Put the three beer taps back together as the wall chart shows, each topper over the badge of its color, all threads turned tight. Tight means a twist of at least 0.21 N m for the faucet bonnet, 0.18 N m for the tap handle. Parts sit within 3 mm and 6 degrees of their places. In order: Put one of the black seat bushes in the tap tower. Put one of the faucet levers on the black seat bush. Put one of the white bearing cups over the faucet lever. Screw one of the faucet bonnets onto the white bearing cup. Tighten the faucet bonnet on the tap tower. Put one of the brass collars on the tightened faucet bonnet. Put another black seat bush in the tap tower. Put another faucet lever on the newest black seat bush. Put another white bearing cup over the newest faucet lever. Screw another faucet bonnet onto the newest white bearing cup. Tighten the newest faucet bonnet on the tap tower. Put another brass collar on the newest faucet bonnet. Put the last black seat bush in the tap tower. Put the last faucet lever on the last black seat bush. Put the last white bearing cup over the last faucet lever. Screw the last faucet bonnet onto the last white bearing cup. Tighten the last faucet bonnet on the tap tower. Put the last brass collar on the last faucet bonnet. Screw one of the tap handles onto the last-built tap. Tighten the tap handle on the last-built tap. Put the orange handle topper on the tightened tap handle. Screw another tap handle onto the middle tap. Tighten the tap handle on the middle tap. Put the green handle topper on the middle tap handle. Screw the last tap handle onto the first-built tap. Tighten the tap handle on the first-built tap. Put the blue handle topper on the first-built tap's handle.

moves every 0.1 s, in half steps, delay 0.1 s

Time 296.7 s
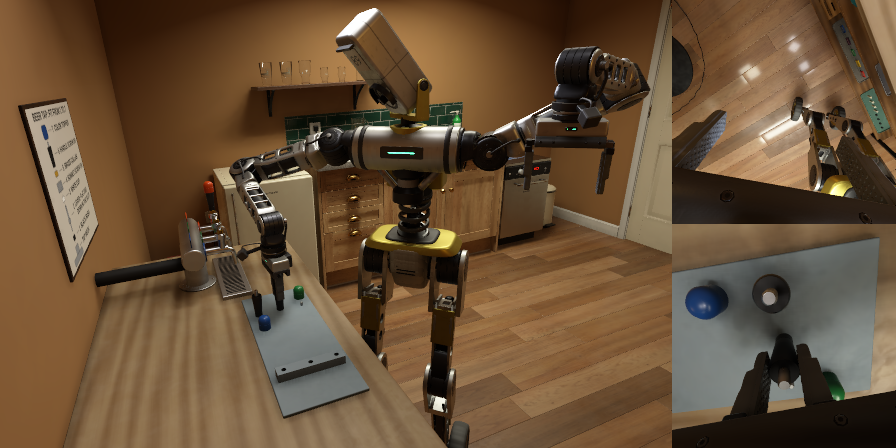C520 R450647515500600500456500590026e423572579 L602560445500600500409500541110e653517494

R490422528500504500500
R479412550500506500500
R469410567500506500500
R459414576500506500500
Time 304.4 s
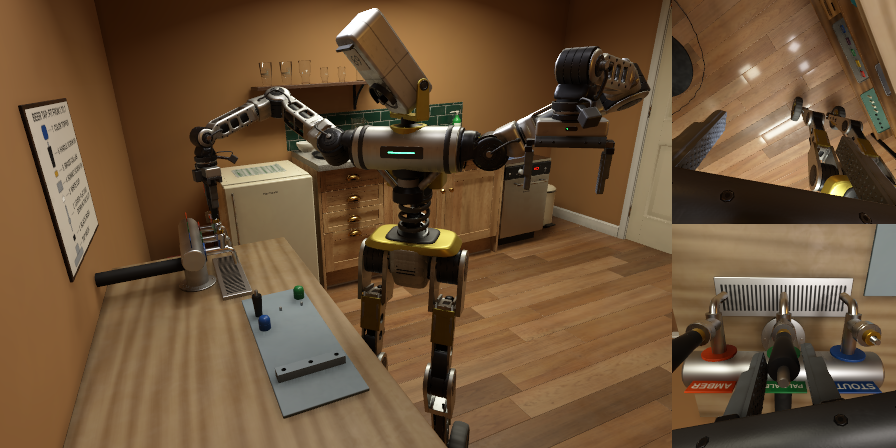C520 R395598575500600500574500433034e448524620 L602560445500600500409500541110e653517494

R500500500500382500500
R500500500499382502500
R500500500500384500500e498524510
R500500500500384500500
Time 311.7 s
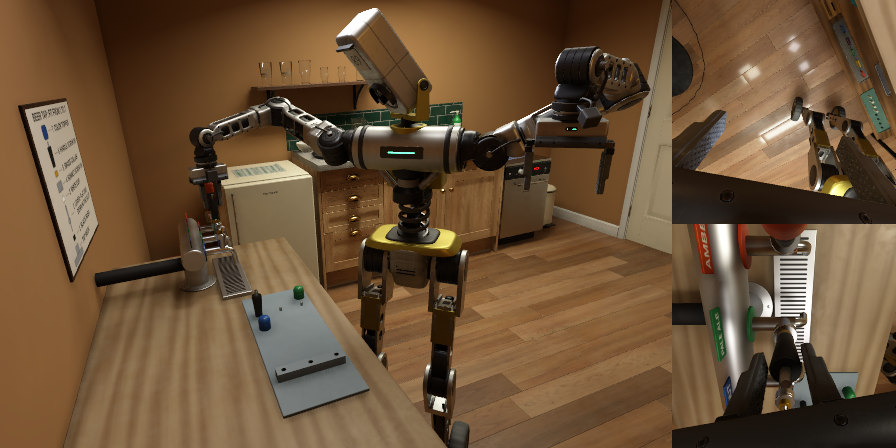C520 R394598575500600500568500574034e447532623 L602560445500600500409500541110e653517494

R500500500500390500500
R500500500500432500500e499514504
hold
hold
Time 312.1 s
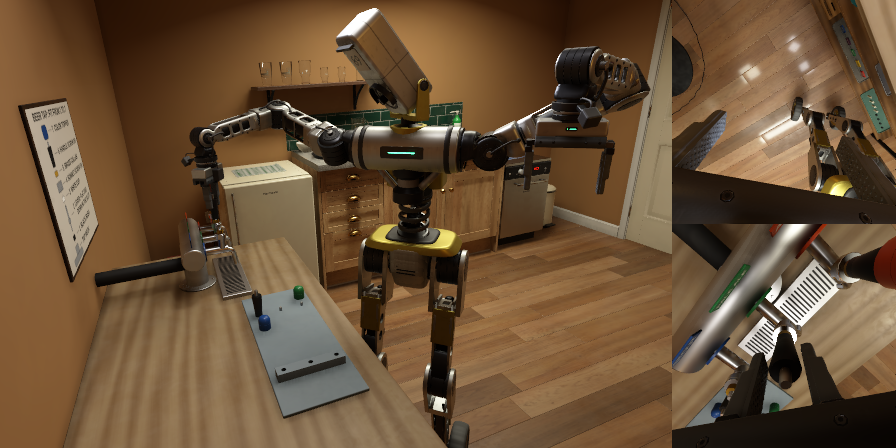C520 R395598575500600500522500598034e447534623 L602560445500600500409500541110e653517494

R500500500500500500500
hold
hold
R500500500500500500466
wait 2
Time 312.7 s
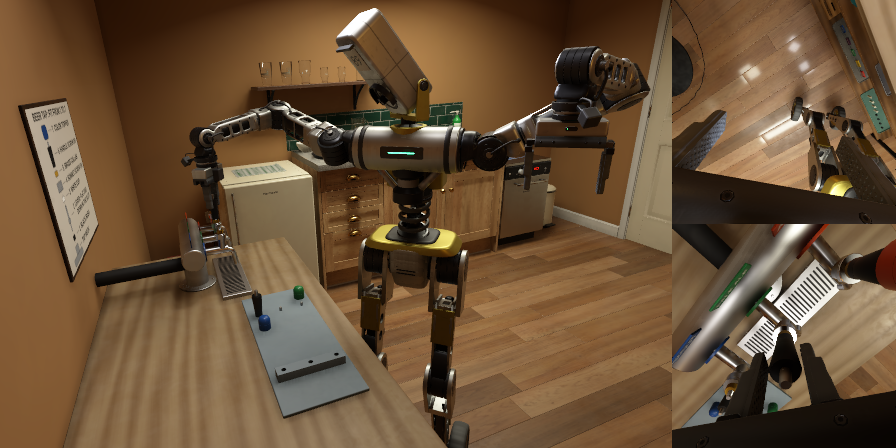C520 R395598575500600500521500598026e447534624 L602560445500600500409500541110e653517494

hold
R499500497500508500500
R500500500500550500500
R500500500500594500500
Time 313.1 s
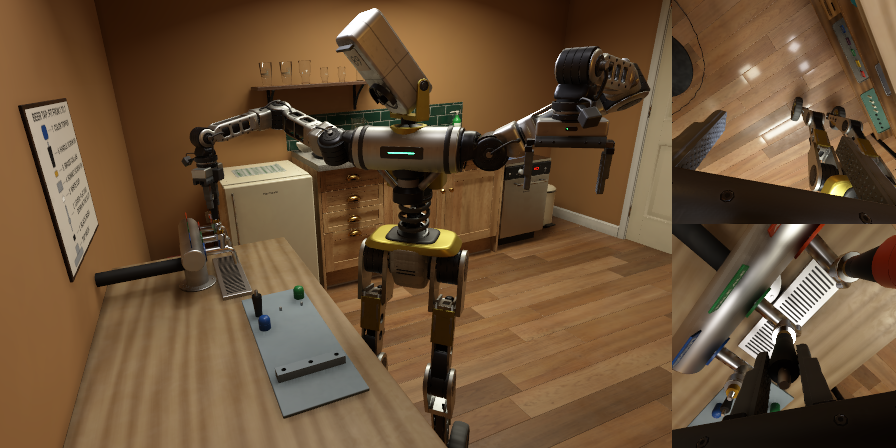C520 R395598575500600500537500593026e447533623 L602560445500600500409500541110e653517494

R499500497500614500500
R499500497500618500500e500488496
R499500497500618500500
R499500497500616500500
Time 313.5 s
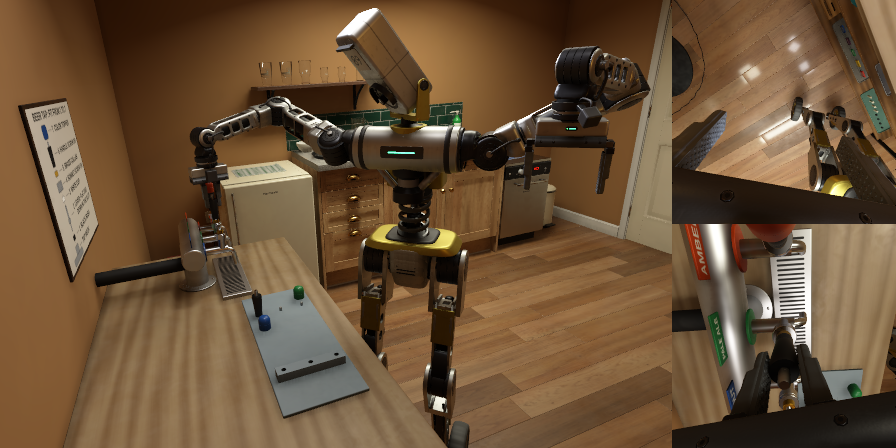C520 R395598575500600500595500531026e447530622 L602559445500600500409500541110e653517494

R499500497500618500500
R499500497500618500500
R499500497500618500500e501486492
R499500497500618500500
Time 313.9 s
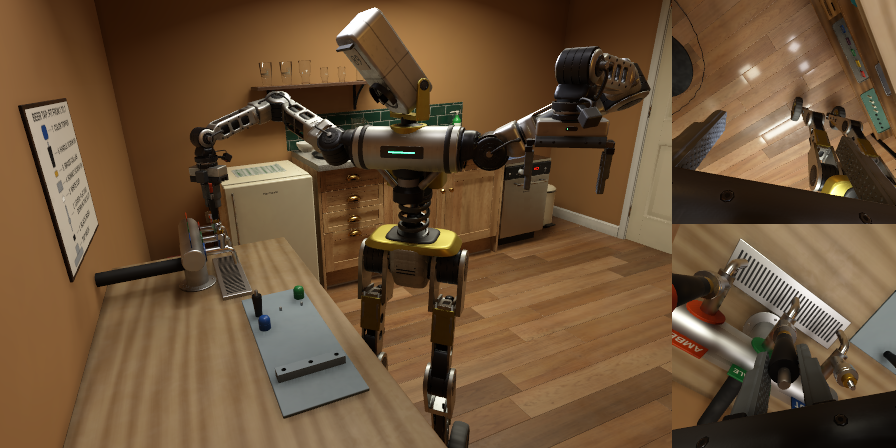C520 R395598575500600501584500445026e448526620 L602560445500600500409500541110e653517494

R499500497498618499500
R497500497500616500500
R497500497500616500500
R496500499499618502500e502478488
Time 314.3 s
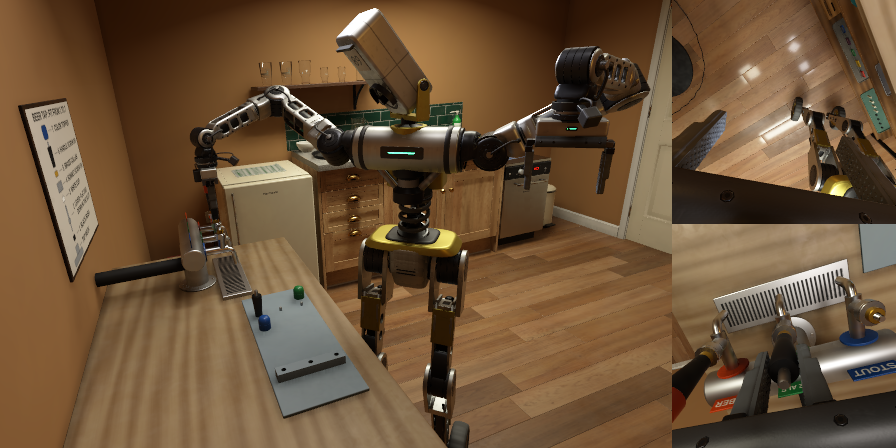C520 R395598575500600500511500401026e448520617 L602560445500600500409500541110e653517494

R496500499499618502500
R496500499499618502500
R496500499500618500500
R496500499500618500500
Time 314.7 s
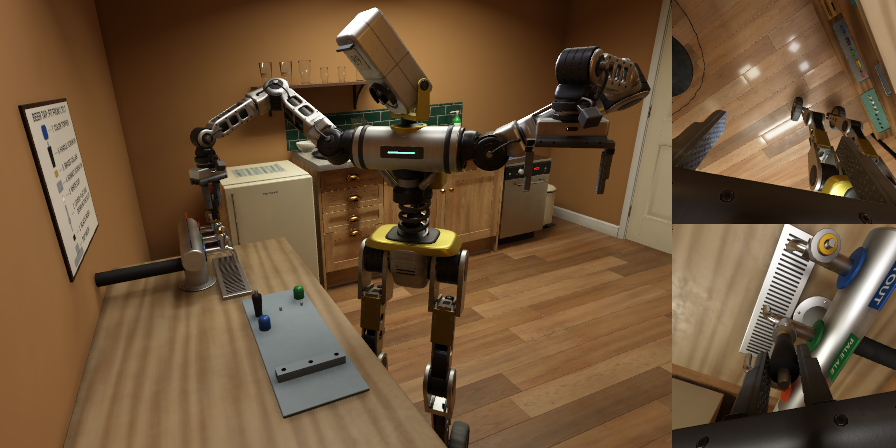C520 R395598575500600500429501430026e449515613 L602560445500600500409500541110e653517494

R498500499499618502500
R498500499499618502500e502472473
R498500499500618500500
R498500499500610500500
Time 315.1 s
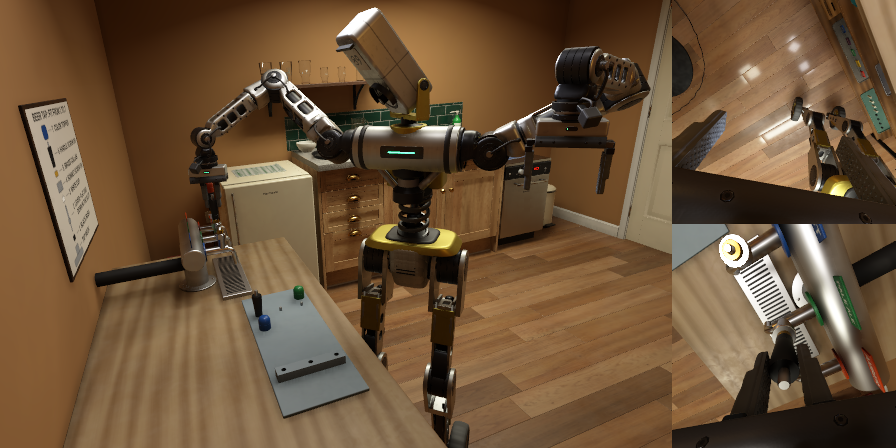C520 R395598575500600500400500501026e449510608 L602560445500600500409500541110e653517494

R498500499500568500500
hold
hold
hold
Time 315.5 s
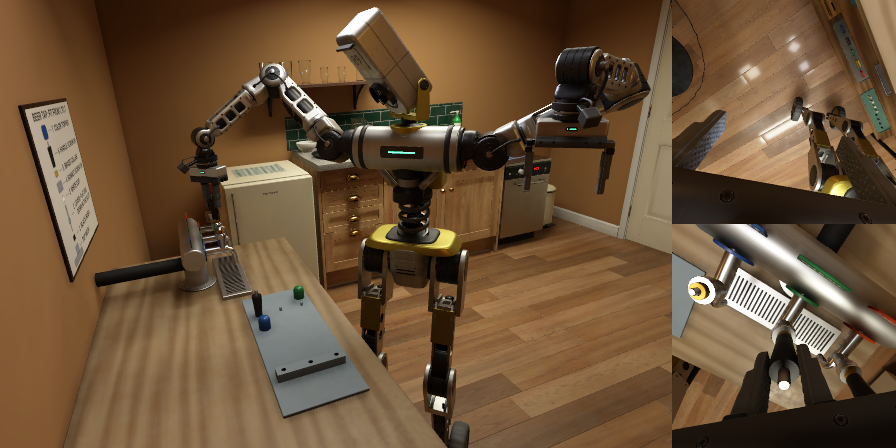C520 R395598575500600500409500541026e449506603 L602560445500600500409500541110e653517494

R498500499500500500510
R498500499500500500508
hold
hold
R502500501500490500500
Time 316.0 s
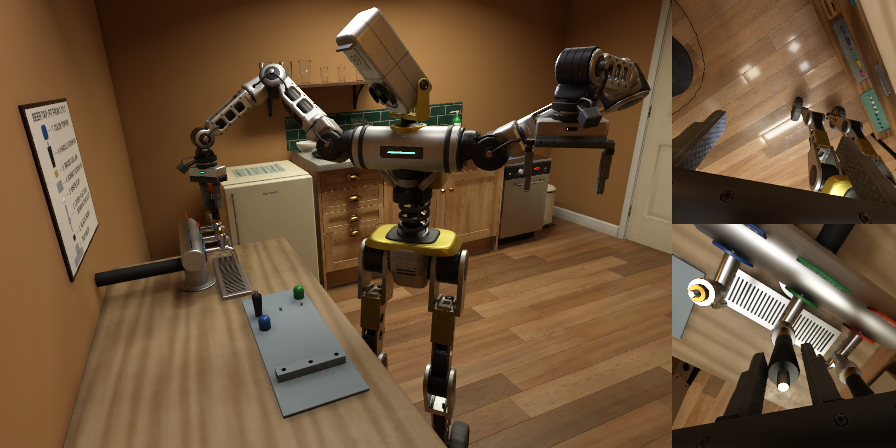C520 R394598575500600500409500541034e449506603 L602560445500600500409500541110e653517494

R502500501500450500500
R500502500500406500500
R499502502500386500500e499534538
R499500502500384500500
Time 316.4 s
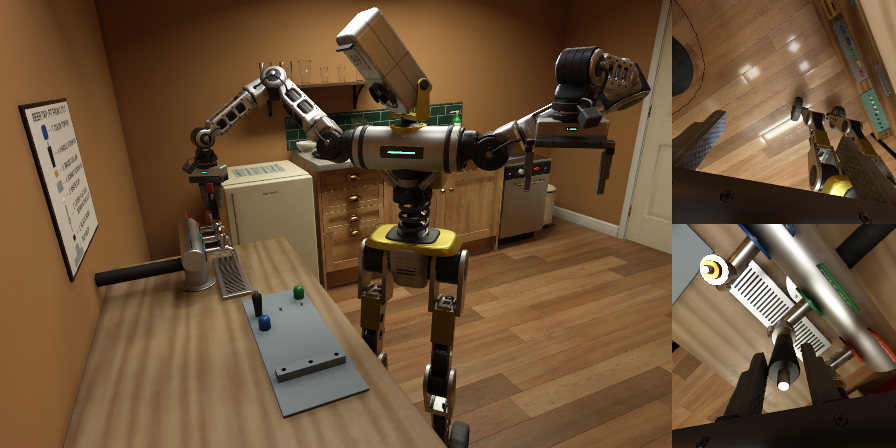C520 R394599575500600500400500494034e449510609 L602560445500600500409500541110e653517494

R500498500500384500500
R501500498499382502500
R500500500499382502500
R500500500502382501500
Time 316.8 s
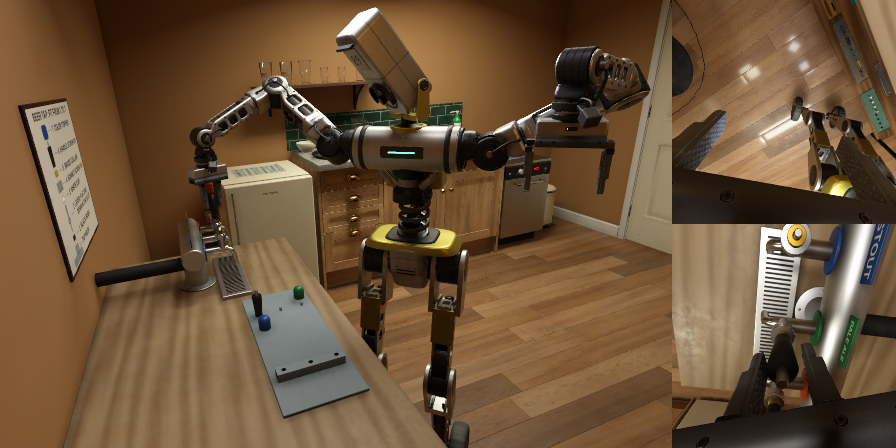C520 R395598575500600499442499418034e449517615 L602560445500600500409500541110e653517494

R500500500500384500500e497532520
R500500500500384500500
R500500500500382500500
R500500500500382500500
